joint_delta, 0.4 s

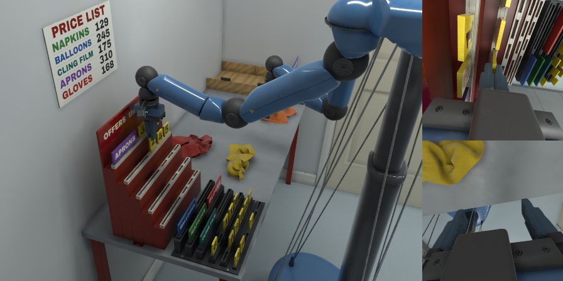R joints 24 -4 118 0 -114 -23, 371 -342 212, 0 0 -100, 0 -100 0, 94. L joints -2 47 62 0 -109 -88, 682 198 325, -1 0 -100, -100 -1 1, 5. Torso joints 845. Base. Camera 66 1286 1097, 28 -79 -54, -94 -34 1

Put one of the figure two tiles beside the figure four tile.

L498496492500511502495 B500500500
